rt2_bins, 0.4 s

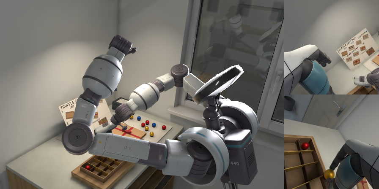R 702 123 987, 10 -5 -99, 65 76 2, 13, tips 21 34 153, 23 80 155, 9 55 83. L 620 192 1435, 0 0 -100, -100 0 0, 119, tips 21 14 152, 30 -130 154, 6 -130 154. Base. Camera -295 1077 1971, 55 -72 -42, -77 -63 7

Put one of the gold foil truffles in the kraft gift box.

0 109 186 119 129 128 141 255 128 128 128 128 128 128 128 128 128 128 128 128 128 128 128 0 128 128 128 128 128 128 128 128 128 128 128 128
